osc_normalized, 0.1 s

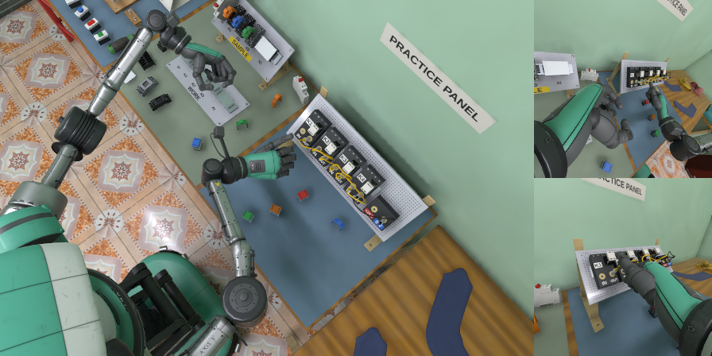R 671 69 125, 71 11 -69, 53 -73 43, 0, tips 65 96 80, 22 55 80, 5 55 84, -12 51 79, -29 49 69. L 621 271 239, -37 -80 -47, -93 29 23, 12, tips 18 -28 106, 18 -66 108, 6 -44 74, -10 -40 66, -22 -39 60. Base. Camera 382 -212 1125, 19 23 -95, 77 -64 0

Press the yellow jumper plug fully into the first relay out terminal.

[0.009, -0.009, 0.010, -0.036, 0.048, 0.019, 1.00, 0.000, 0.000, 0.000, 0.000, 0.000, 0.000, 0.000, 0.000, 0.000, 0.000, 0.000, 0.000, 0.000, 0.000, 0.000, 0.000, 0.000, 0.000, 0.000, 0.000, 0.000, 0.75, 0.000, 0.000, 0.000, 0.000, 0.000, 0.000, 0.000, 0.000, 0.000, 0.000, 0.000, 0.000, 0.000, 0.000, 0.000, 0.000, 0.000, 0.000]
